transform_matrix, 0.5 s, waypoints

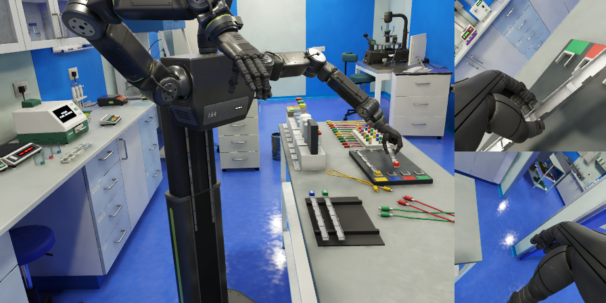R 507 -272 483, 0 0 -100, 100 0 0, 81, tips 13 -10 103, 18 89 104, 3 90 105, -11 90 102, -24 88 86. L 381 644 78, 0 -1 -100, -85 -53 1, 14, tips 13 -26 104, 20 -53 105, 5 -52 105, -8 -36 47, -18 -35 43. Base. Camera 1050 -807 614, -72 62 -32, 67 74 -6
right matrix: 0.001 1.000 -0.001 0.507 1.000 -0.001 -0.001 -0.272 -0.001 -0.001 -1.000 0.483; gripper: 0.081; thumb: 0.013 -0.010 0.103; index: 0.018 0.089 0.104; middle: 0.003 0.090 0.105; ring: -0.011 0.090 0.102; little: -0.024 0.088 0.086
left matrix: 0.534 -0.845 0.002 0.381 -0.845 -0.534 -0.015 0.644 0.013 0.006 -1.000 0.078; gripper: 0.014; thumb: 0.013 -0.026 0.104; index: 0.020 -0.053 0.105; middle: 0.005 -0.052 0.105; ring: -0.008 -0.036 0.047; little: -0.018 -0.035 0.043
base: 0.000 0.000 0.000

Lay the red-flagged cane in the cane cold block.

right matrix: 0.001 1.000 0.000 0.507 1.000 -0.001 0.000 -0.272 0.000 0.000 -1.000 0.483
left matrix: 0.717 -0.697 0.007 0.370 -0.697 -0.717 -0.013 0.681 0.015 0.005 -1.000 0.047; gripper: 0.001; thumb: 0.014 -0.036 0.101; index: 0.019 -0.049 0.104; middle: 0.005 -0.046 0.103
